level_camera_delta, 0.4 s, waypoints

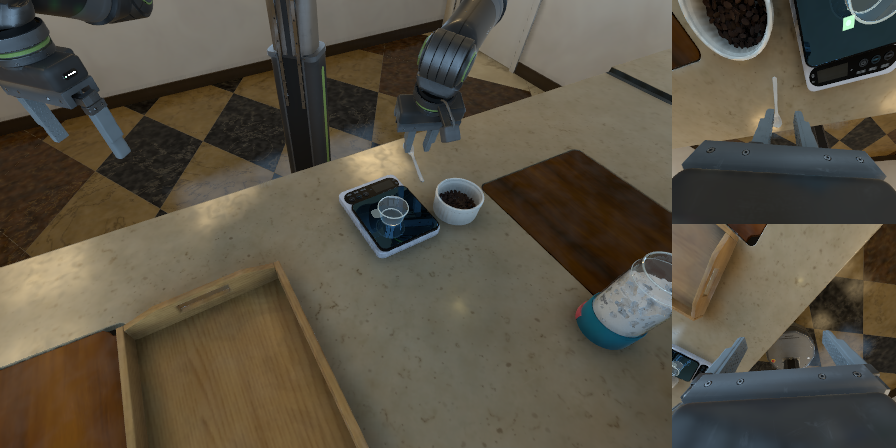R -370 295 412, 0 100 0, -94 0 35, 110. L 151 439 567, -2 96 28, -100 0 -6, 28. Camera 528, -2 77 64, 100 3 0

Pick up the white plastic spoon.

R500500500500500500500 L512540529507490501500
